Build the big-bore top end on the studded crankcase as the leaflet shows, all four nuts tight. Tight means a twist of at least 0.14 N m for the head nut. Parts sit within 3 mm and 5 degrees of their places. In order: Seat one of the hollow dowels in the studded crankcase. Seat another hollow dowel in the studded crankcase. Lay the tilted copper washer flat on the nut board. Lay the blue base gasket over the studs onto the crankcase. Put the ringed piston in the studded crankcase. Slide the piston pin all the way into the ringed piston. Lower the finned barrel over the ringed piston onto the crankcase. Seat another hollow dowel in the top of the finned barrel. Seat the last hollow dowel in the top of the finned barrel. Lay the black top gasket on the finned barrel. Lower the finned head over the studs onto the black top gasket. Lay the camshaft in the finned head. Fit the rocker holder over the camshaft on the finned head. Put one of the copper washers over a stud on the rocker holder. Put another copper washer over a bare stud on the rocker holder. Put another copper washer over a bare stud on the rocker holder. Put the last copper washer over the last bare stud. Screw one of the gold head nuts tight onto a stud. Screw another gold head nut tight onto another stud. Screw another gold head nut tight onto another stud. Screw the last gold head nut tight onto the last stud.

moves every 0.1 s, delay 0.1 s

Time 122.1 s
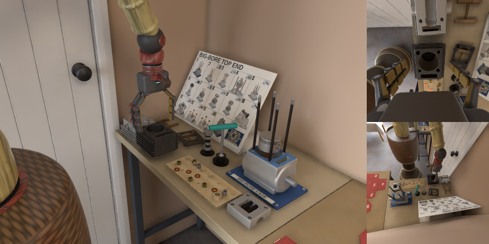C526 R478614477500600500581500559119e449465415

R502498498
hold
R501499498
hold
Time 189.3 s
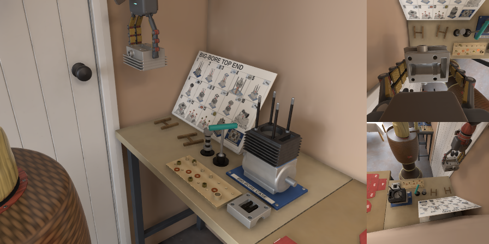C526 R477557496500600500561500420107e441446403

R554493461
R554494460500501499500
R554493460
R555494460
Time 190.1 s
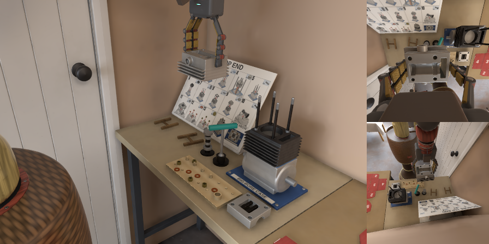C526 R521557465499600500560500420107e457445391

R554495460
R554495461
R553495461500501499500
R551494463
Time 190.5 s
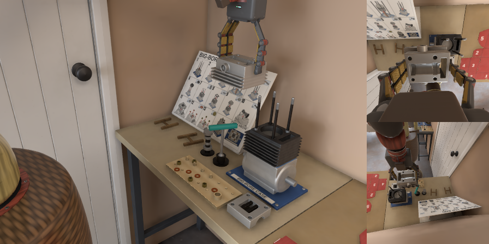C526 R544557448499600500559501419107e468448385

R545495467
R532500476
R519504486
R507502495
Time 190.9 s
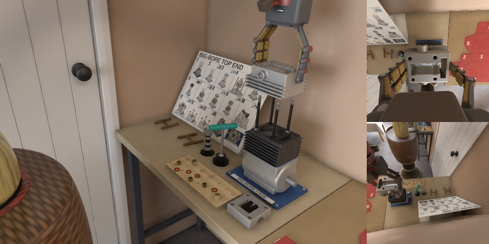C526 R565559433499600500558501419107e480453381

hold
hold
hold
hold
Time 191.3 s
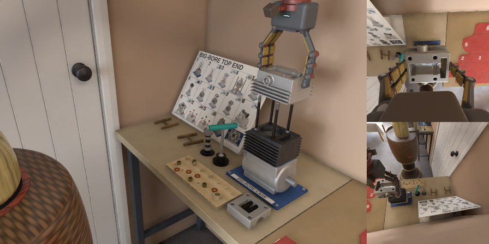C526 R566560432500600500558500419107e480454381

R499495499
R498496500
R497498500500501500500
R497499501
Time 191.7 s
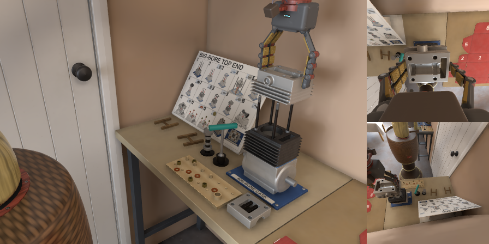C526 R566560432500600500558500419107e480454381

R498498500
R498498500
R498501499
R498501499
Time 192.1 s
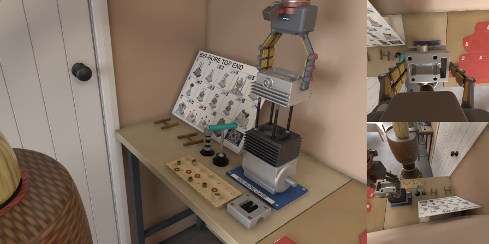C526 R566562432500600500558500418107e481454381

R498500499
hold
hold
hold
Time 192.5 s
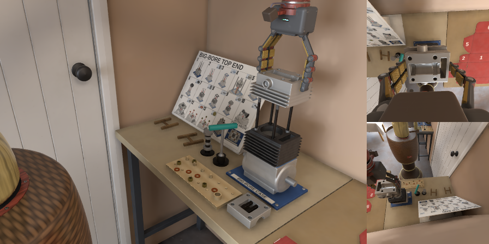C526 R566562432500600500558500418108e481455382

R499499498
hold
R500499499
R499499500
R499499501
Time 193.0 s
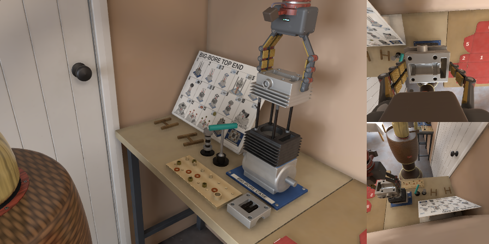C526 R566562432499600500558501418108e482455382

R498499502
R497499502
R496499501
R496499500
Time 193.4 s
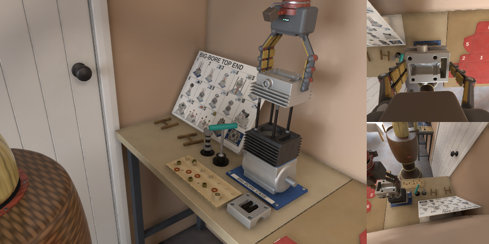C526 R566562432500600500558500418108e481455382

R496499499
R496499498
R497499498
R498499497
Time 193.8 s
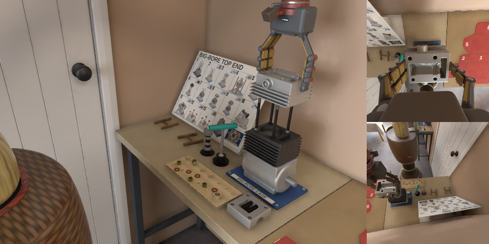C526 R566562432500600500558500418108e481454381

hold
R499499498
R500493501
hold
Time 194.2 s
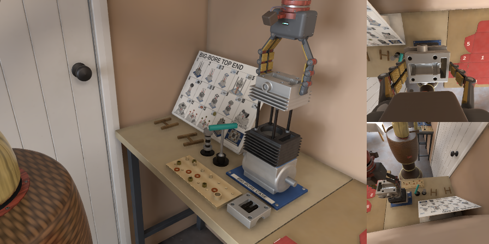C526 R566564432499600500558501418107e481455381

R498492501
hold
hold
hold
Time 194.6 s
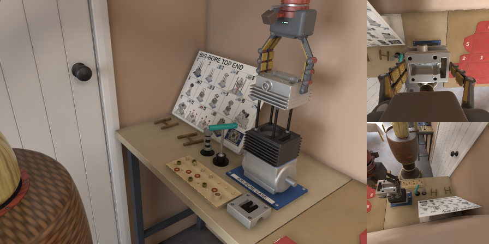C526 R566563432500600500558500418107e481455382

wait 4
R498494500
hold
hold
R498504500
R498515500
R499527500
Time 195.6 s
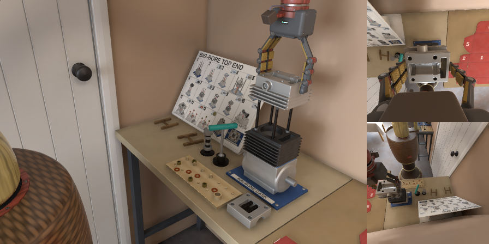C526 R566564432500600500558500418108e481455382

R499529500
R498528500
R498523500
R498515500
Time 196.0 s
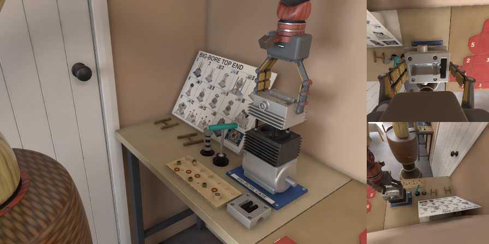C526 R566579432500600500558500418108e485460384

R498507500
R498505500
R498504500
R499501500
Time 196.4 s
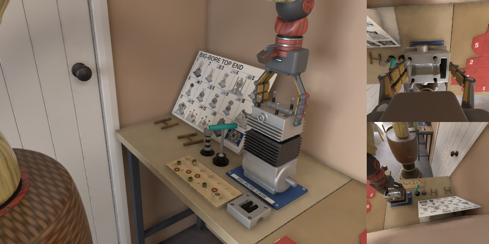C526 R566586432500600500558500418108e487464385

Re508505505
hold
hold
R499498500
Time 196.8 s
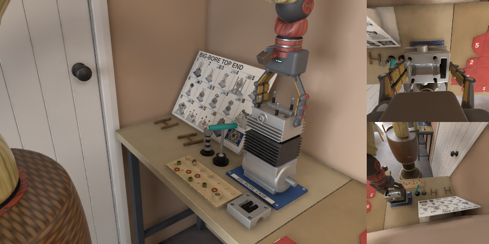C526 R566586432500600500558500418108e487464386

R498495500
R498494500
hold
R499494499
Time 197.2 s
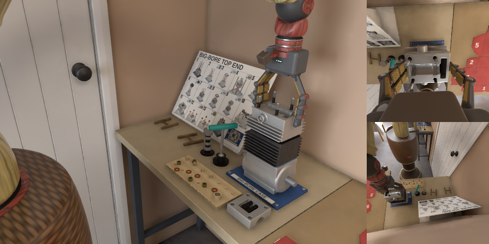C526 R566586432500600500558500418108e487463385

R500494498
R500495499
R500495501
R499495502
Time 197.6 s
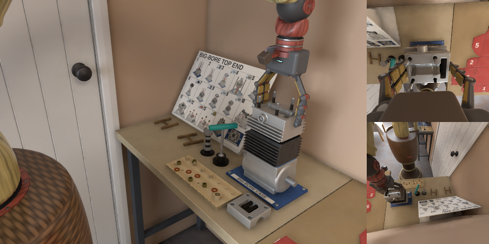C526 R566586432500600500558500418108e487463385

R498495502
R497495502
R497495501
R497495500
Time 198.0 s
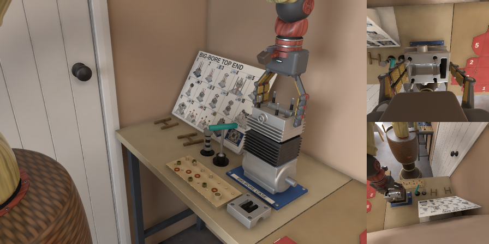C526 R566586432500600500558500418108e487463385

R497495499
R498495498
hold
R500496499
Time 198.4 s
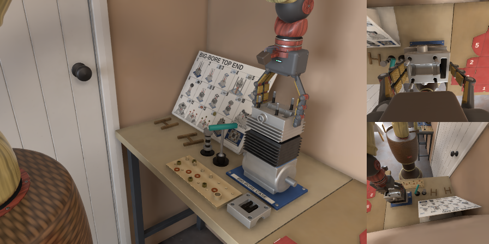C526 R565586432500600500558500418108e487463385

hold
R500496501
R499496501
R498496502
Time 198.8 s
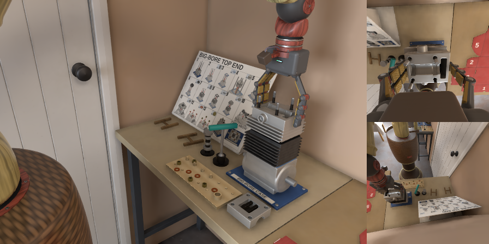C526 R566586432500600500558500418108e487463385

hold
R498496501
R497496500
hold
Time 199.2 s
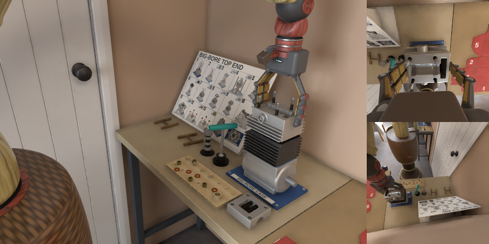C526 R566586432500600499558500418108e487463385

R498497499
hold
R499498500
R499499500
R499500500
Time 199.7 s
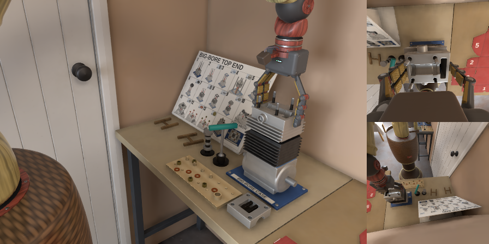C526 R565586432500600500558500418108e487463385

R499501500
hold
hold
R499498500
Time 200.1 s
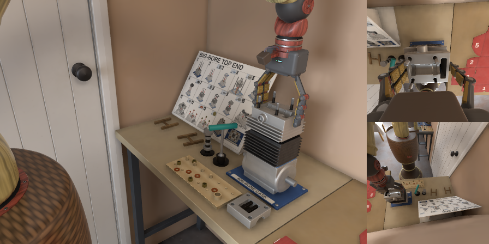C526 R565586432500600500558500418108e487464386

R499495500
R499494500
hold
R500494499
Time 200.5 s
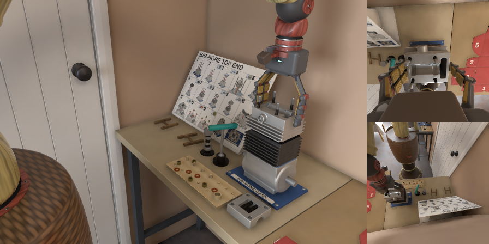C526 R566586432500600500558500418108e487463385

R501495499500499500500
R499495500
R498495500500501500500
R496495501
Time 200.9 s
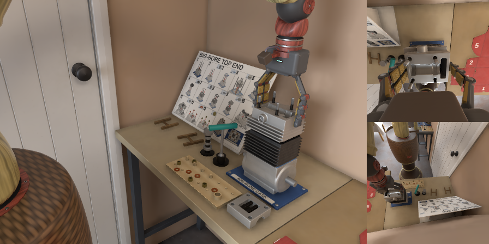C526 R566586432500600499558500419108e487463385

R496495501501501500500
R498495501
R500495501
hold
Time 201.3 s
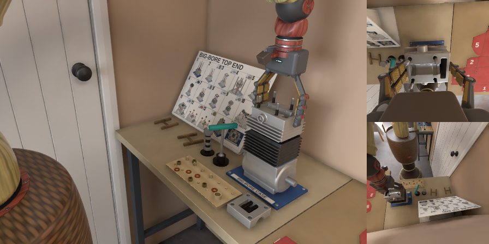C526 R565586432500600500557500418108e487463385

R499496500501499500500
R498496499
R497496498500499500500
R497496500
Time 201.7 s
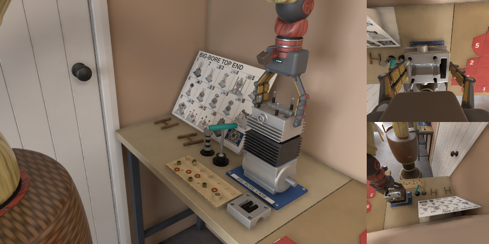C526 R565586432500600500558500419108e487463385

R498496503
R499496502
R499496500501501500500
R499496498
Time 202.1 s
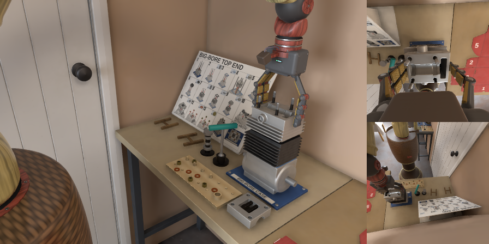C526 R565586432500600500558500419108e487463386

R499496497500501501500
R498496499500501501500
R496496501
R497494502
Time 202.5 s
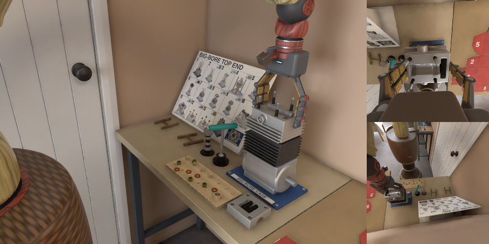C526 R565587432500600500557500418107e487463385

R499493501500499500500
R501493500
R502493499501498500500
R500495500501499499500
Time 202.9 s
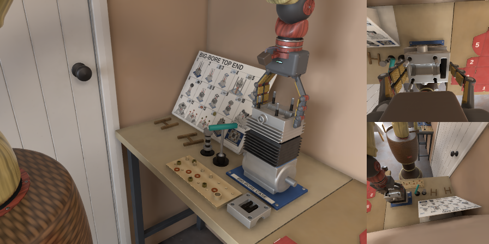C526 R566587432499600500558500419108e487464385

R498496501
R498497501500501500500
R498497501
R498498500501500500500
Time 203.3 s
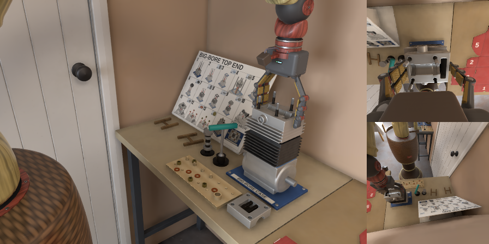C526 R566587432500600499557499418108e487464386

hold
hold
hold
R498496500
R498499500500499501513
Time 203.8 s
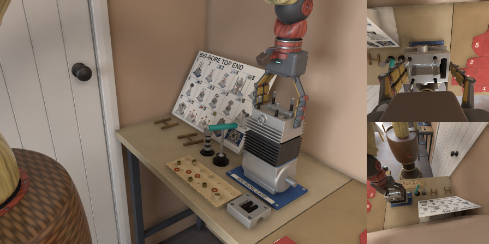C526 R566587432500600499557499418108e487464386

hold
hold
hold
R498499499
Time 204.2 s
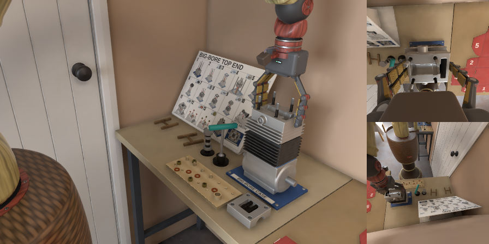C526 R566587433500600499558500419120e487464386

hold
hold
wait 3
R498499499
hold
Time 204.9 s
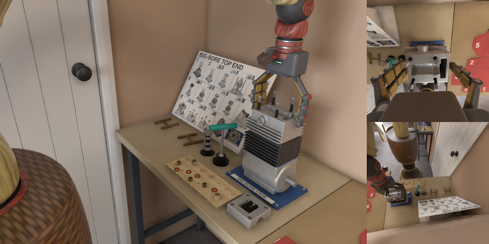C526 R566587432500600499558500419121e487464386

hold
hold
R499486500
R499473500
